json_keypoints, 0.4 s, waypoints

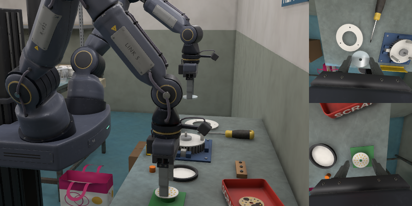R 441 -299 41, 0 0 -100, -2 -100 0, 68. L 454 230 142, 0 0 -100, -1 -100 0, 55. Base. Camera 543 -1013 415, -17 95 -24, 98 18 0
{"right": {"points": [440.8, -299.7, 160.8, 442.1, -255.3, 40.9, 440.7, -343.4, 40.7]}, "left": {"points": [453.9, 230.1, 262.2, 453.4, 192.7, 142.2, 454.1, 267.5, 142.2]}, "base": [0.0, 0.0, 0.000]}

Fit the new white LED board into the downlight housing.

{"right": {"points": [441.1, -299.6, 143.9, 442.6, -255.2, 24.0, 441.1, -343.4, 23.8]}, "left": {"points": [453.7, 230.2, 262.3, 453.3, 195.6, 142.3, 453.9, 264.6, 142.3]}}
